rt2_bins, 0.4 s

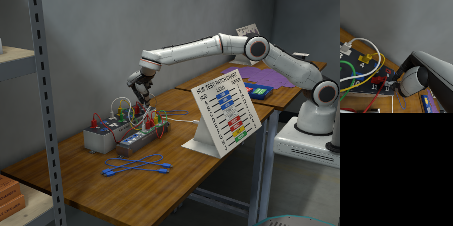R 759 308 1001, 0 -37 -93, 92 -36 14, 0, tips 15 49 176, 24 72 176, 9 64 89, -15 61 80, -31 59 72. Base. Camera -192 1623 1560, 49 -80 -36, -85 -53 1

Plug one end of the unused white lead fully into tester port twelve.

0 128 134 125 88 128 129 255 128 128 128 128 128 128 128 128 128 128 128 128 128 128 128 128 128 128
